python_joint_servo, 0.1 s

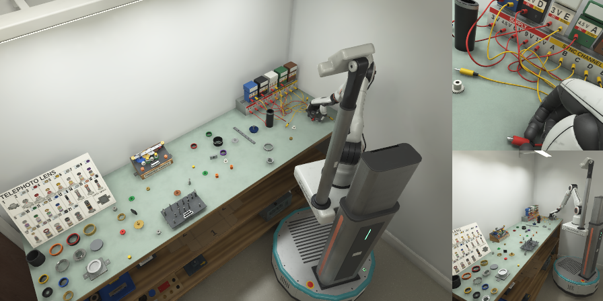R joints 30 36 106 47 51 -115, 596 -126 816, -11 21 -97, 89 47 0, 0, tips 25 51 153, 26 78 155, 9 61 102, -14 57 91, -30 56 82. Torso joints 514. Base. Camera -741 688 2110, 69 -11 -72, -23 -97 -7
arm.servo_j([0.519, 0.634, 1.852, 0.826, 0.897, -1.999])
arm.gripper.move(0.000)
arm.move_thumb(0.025, 0.051, 0.153)
arm.move_index(0.026, 0.078, 0.155)
arm.move_middle(0.009, 0.061, 0.102)
arm.move_ring(-0.014, 0.057, 0.091)
arm.move_little(-0.030, 0.056, 0.082)
torso.move(0.514)
base.move(0.000, 0.000, 0.000)

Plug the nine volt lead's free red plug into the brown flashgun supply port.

arm.servo_j([0.520, 0.636, 1.852, 0.828, 0.897, -2.002])
arm.move_thumb(0.026, 0.060, 0.150)
arm.move_index(0.028, 0.070, 0.151)
arm.move_middle(0.009, 0.061, 0.097)
arm.move_ring(-0.014, 0.057, 0.087)
arm.move_little(-0.029, 0.057, 0.078)
